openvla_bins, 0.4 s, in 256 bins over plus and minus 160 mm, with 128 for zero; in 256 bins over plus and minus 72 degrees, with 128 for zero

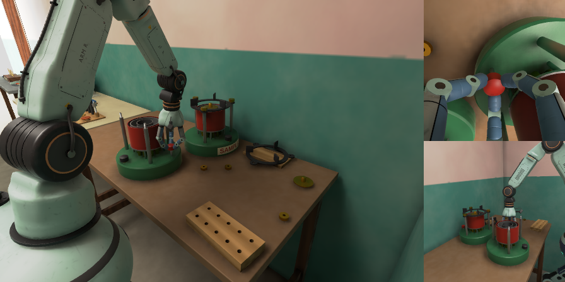R -157 15 905, -10 88 47, -91 -27 31, 20, tips 0 -18 145, 15 9 146, -17 10 145. Base. Camera 506, -2 -90 -43

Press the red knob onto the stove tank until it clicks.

127 138 132 128 128 128 70 128 128 128 128 127 127 128 128 127 128 128 128
